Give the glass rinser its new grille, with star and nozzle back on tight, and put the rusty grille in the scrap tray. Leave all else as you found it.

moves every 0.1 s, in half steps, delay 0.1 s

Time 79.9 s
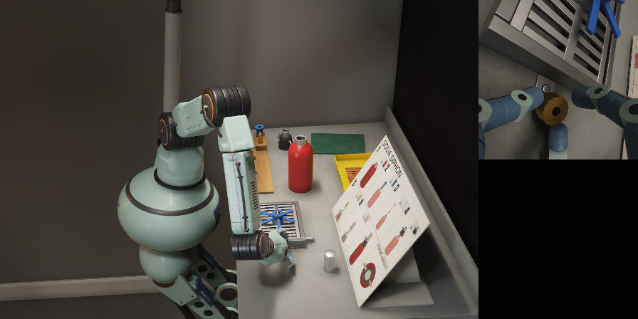C531 R513774573536564568592462488030t500477646i519511647m479512646e479662576

Rt500502500i495497500m501499500
Rt500499500i495497500m499500500
Ri495497500
R500498500i495497500
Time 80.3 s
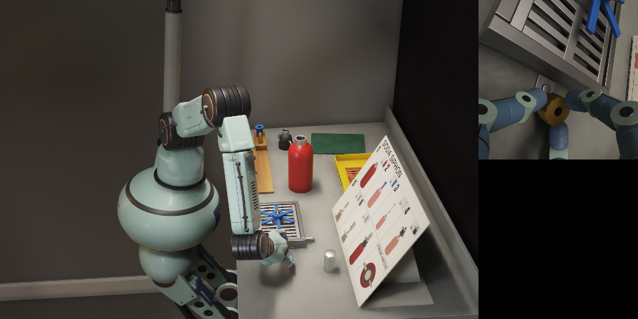C531 R513774573536564568592462488023t500479647i513507647m480512647e479662576

R501488496499500504500i495497500
R501480489496500507500i494497500
R502478485488498516500t500501500i496498499
R501482483483496526500t500506498i494497496m506496498
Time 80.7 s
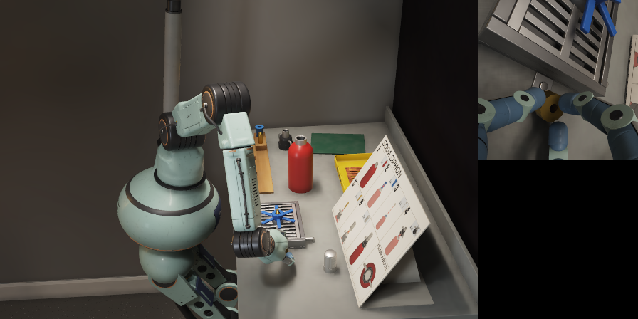C531 R513771572534566567593464489020t500479647i507504647m479512647e479660578

R503484480480496531500t500505500i498499499m504498500
R504490478480498531500t500505500m504498500
R503496476478498531500t500503501m503498501
R503498476478496531500t500505500m504498500
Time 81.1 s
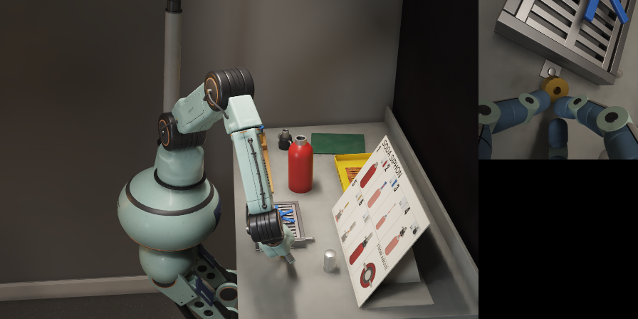C531 R513769567517581557598483494011t500484646i504502646m483510646e482654585

R503498476479496529500t500505500m504498500
R505498474477498530500t500505500m504497500
R503500476478498531500t500505500m504497500
R504502478478498531500t500506500m504497500
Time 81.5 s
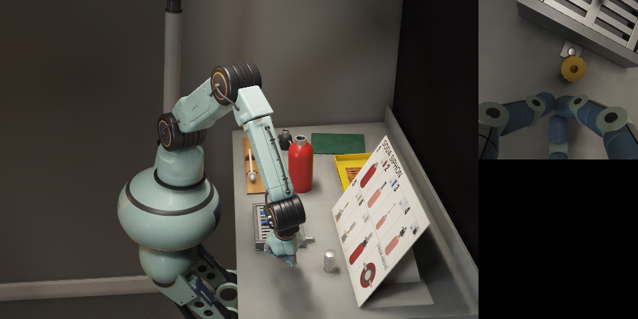C531 R513768561496590543600506497005t500489647i504503646m487508647e486652590

R504502478477498530500t500506499m505498500
R503502476477496530500t500505499i499498500m505498500
R503502476479496529500m505497500
R504504478477498530500t500502499i499498499m504498499
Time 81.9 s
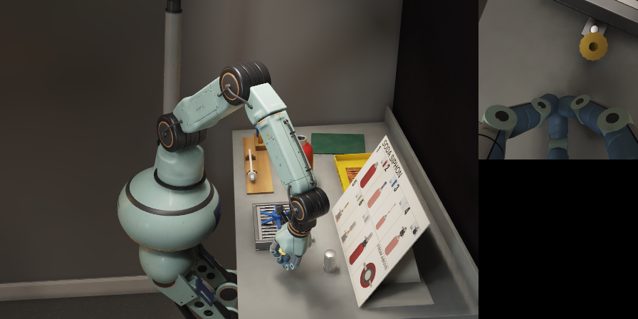C531 R513769556474593527596528496000t500493648i505505647m491505647e492654592

R502506479477498530500t500506497i494495496m506496496
R502506479477496530500t500507497m506497496
R502510479477496530500
R504512478477498530500
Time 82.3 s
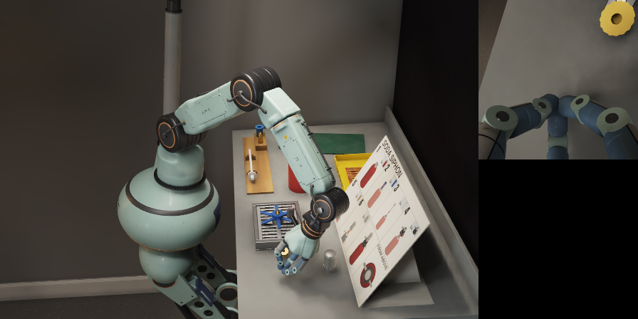C531 R513770550453588511588548491000t500493648i505504647m492504647e499660594

R502514479477498530500
R501514481479496527500
R501508489486498517500t500505497
R501502498495498506500
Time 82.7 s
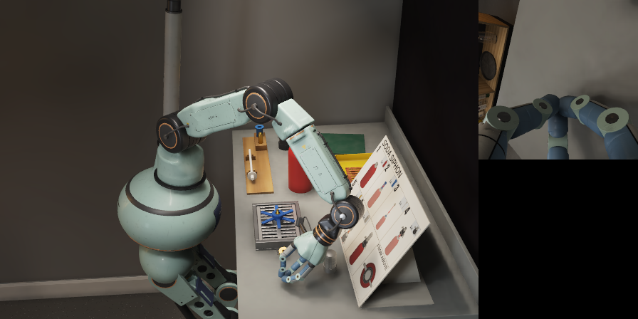C531 R513772545435576496576563484000t500494648i505505647m492504647e506669594

Ri495496497
R500500500500500500500
R501498502t500504497m505497497
R496494509506502486500t500498499i502500499m500500499
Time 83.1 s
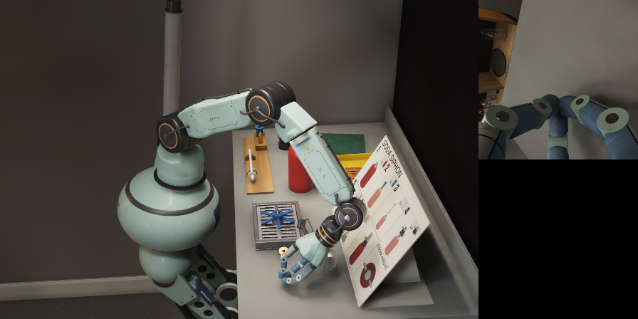C531 R513772544434574494574565483000t500493647i505505647m492504647e507670594

R495490518511504474500t500486500i513506500m490506500
R494486521514506469500t500479500i520511500m484510500
R494486521515506466500t500481500i518510500m484509500
R494488523515506466500m490506500
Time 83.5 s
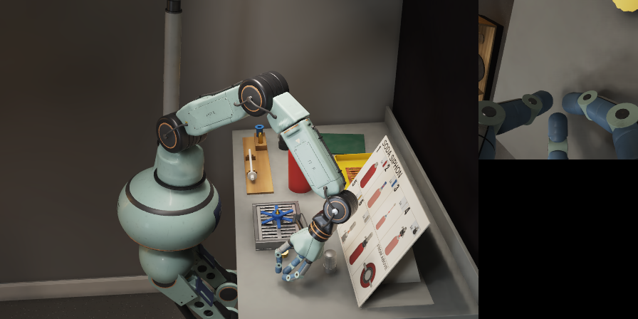C531 R512771548446584501583554485019t500481647i514509647m485508647e502662595

R494490523516506468500
R494490523515506466500
R494492523515506466500t500501500i500499500
R495492524516506468500t500501500i500499500
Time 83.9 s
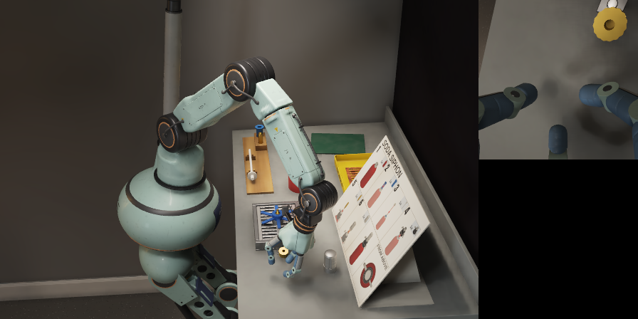C531 R512769553469594513593533486042t500471647i525515647m475514647e493652596

R494494523516504468500
R492496523516504468500
R492498523516506468500
R493500525516506468500
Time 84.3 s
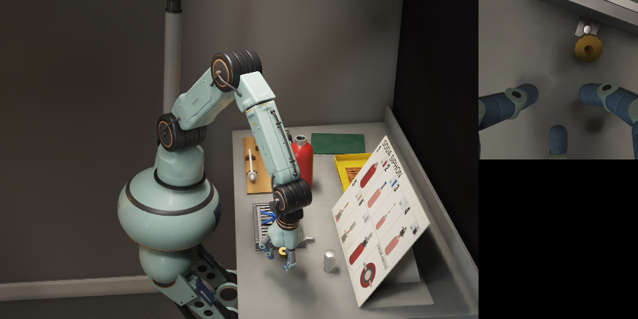C531 R511768559493597524598511485041t500472647i525515647m475514647e485646596

R495502524518506468500
R494502523518506468500
R492504523516504468500
R493506525516504468500
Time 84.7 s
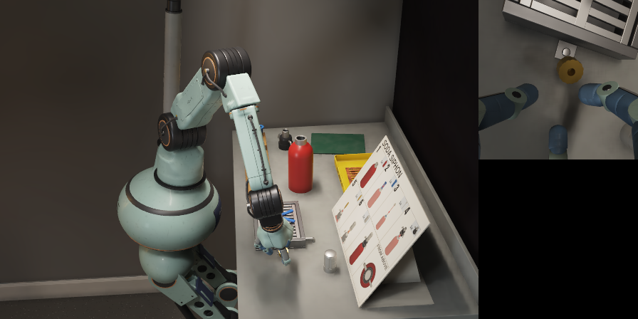C531 R511768565518592536597489481041t500472647i525514647m475514647e479645594

R494506523516506470500
R498502513509504481500
R499500504
hold
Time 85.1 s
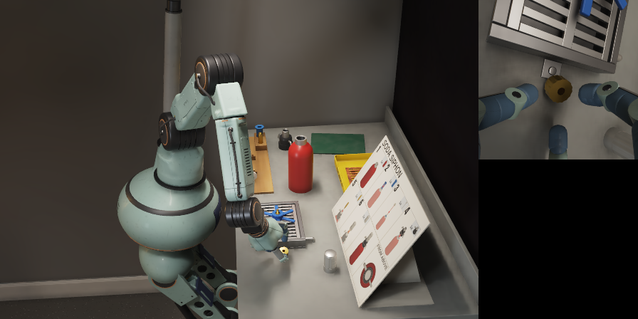C531 R510768569537582544593472476041t500472647i525514647m475514647e475646589

hold
R506514507
R513528515
R513528515
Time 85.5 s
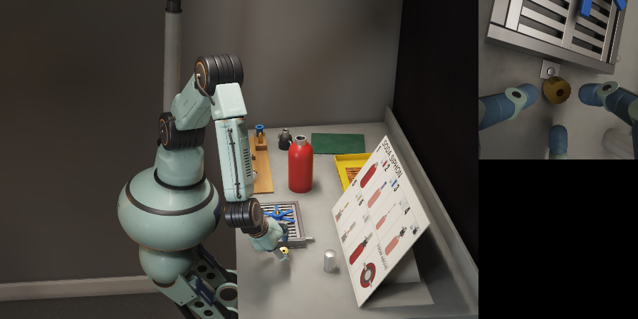C531 R510769570537582544593471476041t500472647i525514647m475514647e476647589

R507518510t500505500i496497500m505497500
R504514507
R506512507t500505500i496497500m505497500
Rt500505500i495498500m505497500
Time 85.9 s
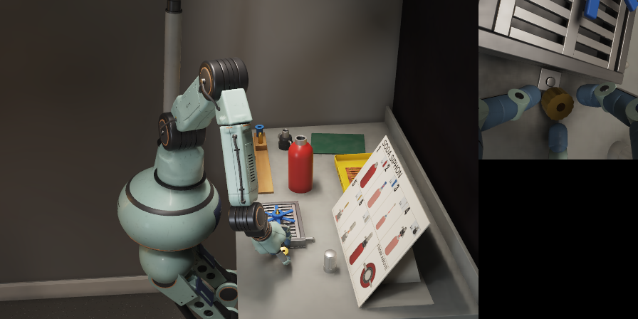C531 R512774572537582544593471476035t500475647i522513647m478513647e478649587

Rt500505500i495498500m505497500
Rt500505500i495498500m505497500
Rt500501500i495497500m501500500
Rt500505497i494496497m507496496
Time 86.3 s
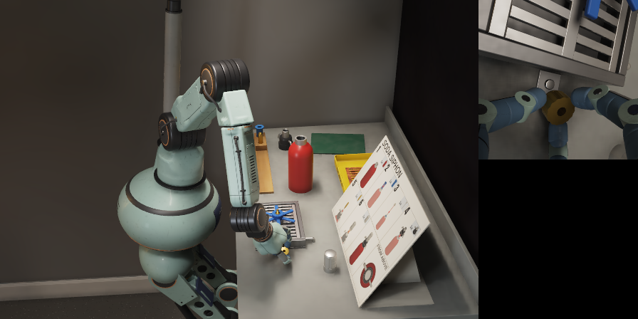C531 R513775573537582544593471476026t500480647i518511647m482510648e479649587

Rt500510496i489493494m513492493
Rt500510495i489493493m514492493
Ri489494494m512493494
Rt500509496
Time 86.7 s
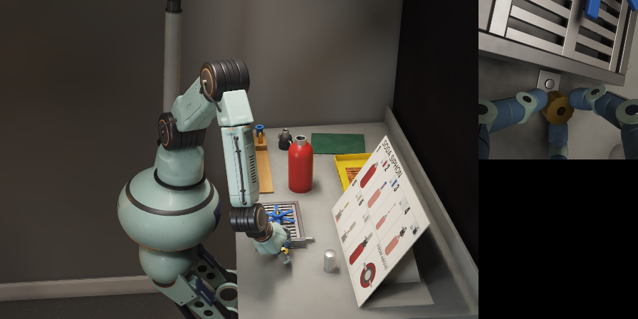C531 R513775573537582544593471476023t500481647i517509646m483510647e479649587

R500494500t500507497i494498497m508492495
R499484498
R499476490m508491495
R501474483i493497497
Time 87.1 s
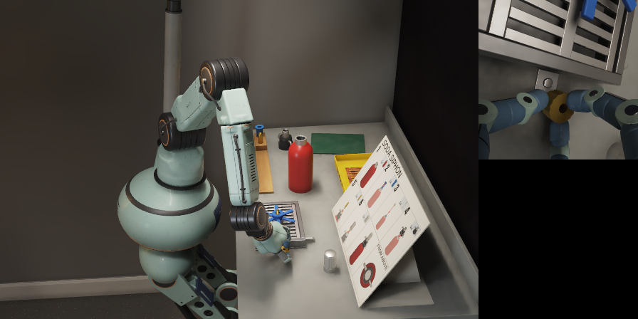C531 R513773573537582544593471476020t500482646i515509645m485510646e478648588

R500482487t500508497i493496497m509492495
Rt500509496i492495496m511492494
Rt500510496i491495496m512491494
Rt500511495i490494495m513490493
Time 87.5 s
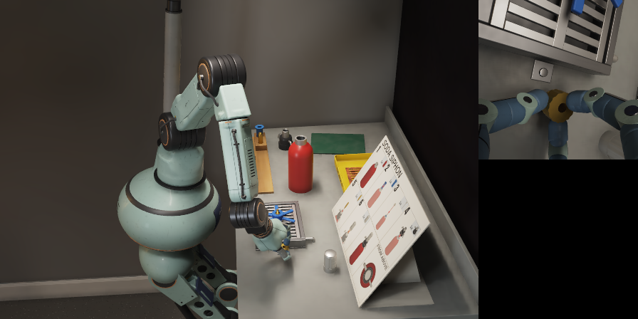C531 R513770570537582544593471476019t500482646i514509645m485509646e477647589

R502500499501500502500t500512494i489494494m513490492
R501500489496500516500i488493493m514490492
R500500479492498529500
R501500475491498534500
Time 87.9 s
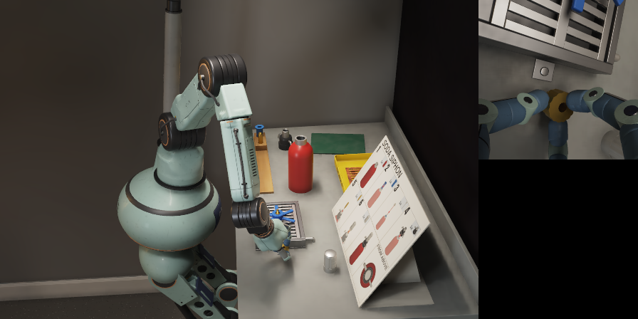C531 R513770570535583544593473476019t500482646i515508645m485508646e478647590

R502500472490498536500
R502500472490498536500
R503500474490498536500
R501502475490500536500
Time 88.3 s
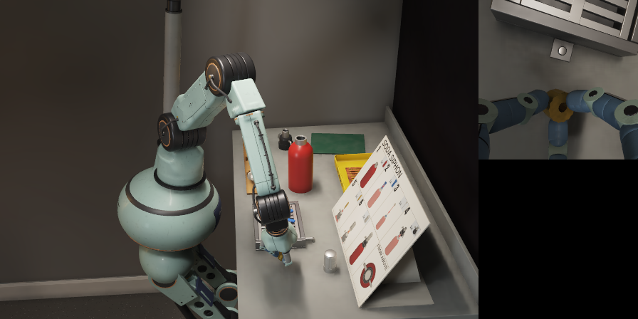C531 R512770563508593537598500479018t500482646i515508645m485508646e483648592

R501502475490500536500
R501502475489498534500m513489492
R501502475487498535500
R501504475488498537500
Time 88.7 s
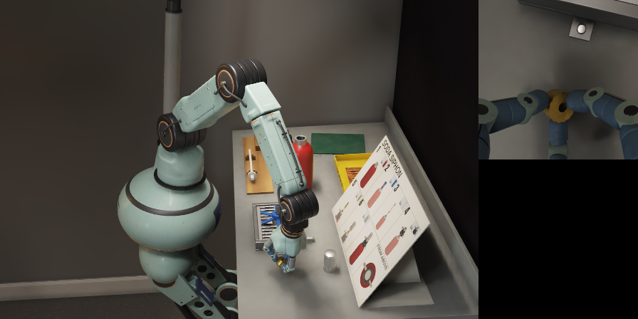C531 R512770557482594529594525478018t500482646i515508645m485508646e490653592

R503504474490498536500
R501504475488498537500
R501504475487498535500
R501506475487498535500
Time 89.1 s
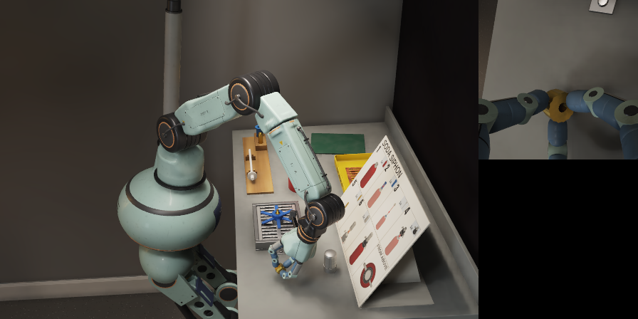C531 R511771551456588521584548476018t500482646i514508645m485508646e498662591

R501510475487498535500
R502514479489498534500
R500516479488498531500
R499516484492498517500
